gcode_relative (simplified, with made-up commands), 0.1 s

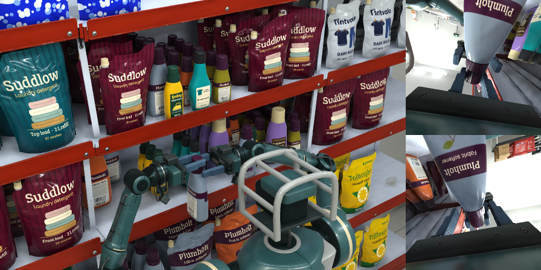R 357 57 1245, 4 100 0, -100 4 0, 70. L 355 63 1275, 1 -100 1, 100 1 0, 33. Base. Camera -830 854 2121, 73 -50 -47, -56 -83 0

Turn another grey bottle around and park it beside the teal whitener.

T1 G91 G1 X0.1 Y3.0 Z-0.1
T2 G91 G1 X0.0 Y0.0 Z0.0 A0.0 B0.0 C0.0 S0.2
